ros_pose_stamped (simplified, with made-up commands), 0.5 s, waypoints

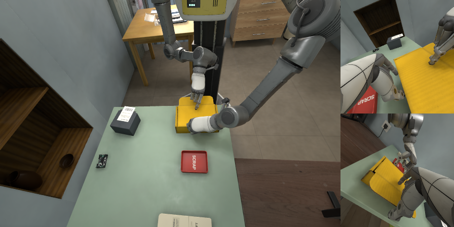R 445 46 77, 18 -16 -97, 96 22 15, 57, tips 11 2 133, 16 102 135, 7 47 80, -11 43 71. L 603 86 61, -23 -16 -96, -31 95 -8, 31, tips 13 -18 134, 16 -84 136, 7 -47 80, -11 -44 71. Base. Camera 988 182 715, -53 -31 -79, -33 93 -14
right_pose: {position: {x: 0.4451, y: 0.0460, z: 0.0770}, orientation: {x: 0.624, y: 0.772, z: -0.003, w: 0.122}}
right_gripper: {position: 0.0566}
right_thumb: {thumb_x: 0.0106, thumb_y: 0.0017, thumb_z: 0.1334}
right_index: {index_x: 0.0159, index_y: 0.1021, index_z: 0.1351}
right_middle: {middle_x: 0.0068, middle_y: 0.0469, middle_z: 0.0801}
right_ring: {ring_x: -0.0108, ring_y: 0.0429, ring_z: 0.0708}
left_pose: {position: {x: 0.6031, y: 0.0857, z: 0.0609}, orientation: {x: 0.150, y: -0.979, z: 0.062, w: 0.125}}
left_gripper: {position: 0.0313}
left_thumb: {thumb_x: 0.0133, thumb_y: -0.0180, thumb_z: 0.1337}
left_index: {index_x: 0.0159, index_y: -0.0835, index_z: 0.1356}
left_middle: {middle_x: 0.0069, middle_y: -0.0474, middle_z: 0.0799}
left_ring: {ring_x: -0.0108, ring_y: -0.0436, ring_z: 0.0710}
base: {forward: 0.0000, left: 0.0000, turn_left: 0.000}

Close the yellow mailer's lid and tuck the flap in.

right_pose: {position: {x: 0.4488, y: 0.0473, z: 0.0930}, orientation: {x: 0.610, y: 0.781, z: -0.135, w: 0.030}}
right_gripper: {position: 0.0561}
right_thumb: {thumb_x: 0.0106, thumb_y: 0.0019, thumb_z: 0.1334}
right_index: {index_x: 0.0167, index_y: 0.0996, index_z: 0.1358}
right_middle: {middle_x: 0.0068, middle_y: 0.0468, middle_z: 0.0798}
right_ring: {ring_x: -0.0108, ring_y: 0.0426, ring_z: 0.0706}
left_pose: {position: {x: 0.6031, y: 0.0857, z: 0.0609}, orientation: {x: 0.150, y: -0.979, z: 0.065, w: 0.123}}
left_gripper: {position: 0.0320}
left_thumb: {thumb_x: 0.0131, thumb_y: -0.0182, thumb_z: 0.1337}
left_index: {index_x: 0.0159, index_y: -0.0834, index_z: 0.1356}
left_middle: {middle_x: 0.0069, middle_y: -0.0474, middle_z: 0.0793}
left_ring: {ring_x: -0.0108, ring_y: -0.0436, ring_z: 0.0702}
base: {forward: 0.0000, left: -0.0004, turn_left: 0.000}
